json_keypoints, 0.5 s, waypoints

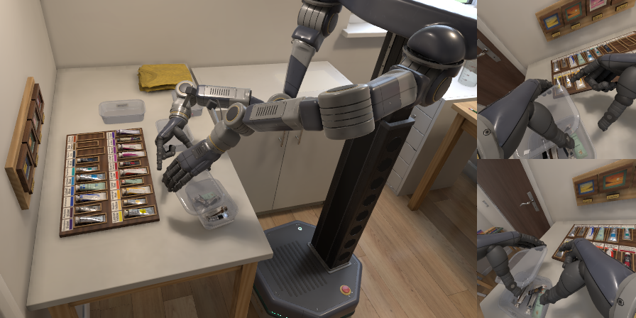R 579 -81 115, -9 82 -56, 99 11 0, 72, tips 15 -12 123, 15 106 124, 7 43 74, -10 40 66, -21 39 60. L 573 -12 117, 2 -26 -97, -100 -10 0, 96, tips 16 16 121, 22 -114 120, 4 -108 124, -12 -110 121, -28 -104 102. Base. Camera 830 715 804, -38 -68 -63, -90 43 9
{"right": {"points": [590.6, -180.2, 182.6, 534.0, -86.4, 115.5, 625.0, -76.3, 115.5], "thumb": [15.0, -11.8, 122.8], "index": [15.0, 105.9, 123.5], "middle": [6.5, 43.4, 73.8], "ring": [-9.9, 39.9, 66.2], "little": [-21.4, 39.2, 59.6]}, "left": {"points": [570.1, 18.8, 233.1, 515.3, -17.8, 117.3, 630.8, -6.7, 117.2], "thumb": [16.4, 16.3, 121.2], "index": [21.5, -113.5, 120.2], "middle": [4.3, -107.8, 124.1], "ring": [-12.0, -110.0, 120.8], "little": [-28.0, -104.4, 102.0]}, "base": [0.0, 0.0, 0.000]}

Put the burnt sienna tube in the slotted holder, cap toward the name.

{"right": {"points": [590.2, -180.3, 182.8, 533.5, -86.6, 115.7, 624.6, -76.4, 115.7], "thumb": [15.3, -12.6, 123.0], "index": [15.2, 106.1, 123.4], "middle": [6.5, 43.5, 73.9], "ring": [-9.9, 40.0, 65.7], "little": [-21.2, 39.3, 59.7]}, "left": {"points": [570.1, 18.6, 233.5, 515.3, -18.1, 117.7, 630.7, -6.9, 117.6], "thumb": [9.9, -15.4, 124.2], "index": [21.7, -85.6, 127.2], "middle": [4.4, -95.6, 125.2], "ring": [-10.9, -94.0, 124.5], "little": [-28.5, -101.2, 103.8]}, "base": [98.6, -101.2, 0.209]}
